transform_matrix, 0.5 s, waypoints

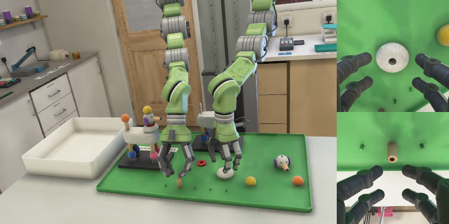R 722 -52 77, 44 0 -90, 0 100 0, 24, tips 19 -20 146, 18 20 147, -18 20 146, -18 -20 146. L 628 82 59, 6 -6 -100, 77 64 0, 55, tips 19 36 147, 18 -35 147, -18 -36 146, -18 36 147. Base. Camera 1502 264 647, -85 -34 -40, -31 94 -15
right matrix: -0.900 -0.003 0.437 0.722 -0.004 1.000 -0.002 -0.052 -0.437 -0.004 -0.900 0.077; gripper: 0.024; thumb: 0.019 -0.020 0.146; index: 0.018 0.020 0.147; middle: -0.018 0.020 0.146; ring: -0.018 -0.020 0.146
left matrix: -0.635 0.770 0.060 0.628 0.767 0.638 -0.065 0.082 -0.088 0.005 -0.996 0.059; gripper: 0.055; thumb: 0.019 0.036 0.147; index: 0.018 -0.035 0.147; middle: -0.018 -0.036 0.146; ring: -0.018 0.036 0.147
base: 0.000 0.000 0.000

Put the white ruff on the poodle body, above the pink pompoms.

right thumb: 0.019 -0.019 0.146
left matrix: -0.641 0.765 0.060 0.628 0.762 0.644 -0.069 0.083 -0.091 0.001 -0.996 0.026; gripper: 0.056; thumb: 0.019 0.035 0.147; middle: -0.018 -0.036 0.147
